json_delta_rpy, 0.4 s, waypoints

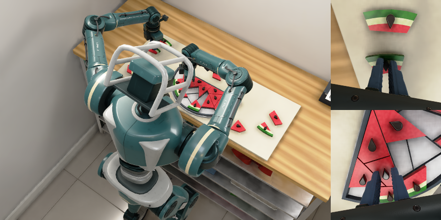R 443 90 49, 0 0 -100, -81 -59 0, 20. L 533 355 42, 0 -2 -100, -36 -93 2, 11. Base. Camera -519 -471 1521, 44 32 -84, 58 -81 0

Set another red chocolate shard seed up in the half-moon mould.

{"right": {"position": {"x": -0.3, "y": -1.9, "z": 15.8}}, "left": {"position": {"x": -0.1, "y": -0.9, "z": 26.0}, "rotation": {"roll": 0.0, "pitch": 0.0, "yaw": 0.5}, "grip": 0.07}}
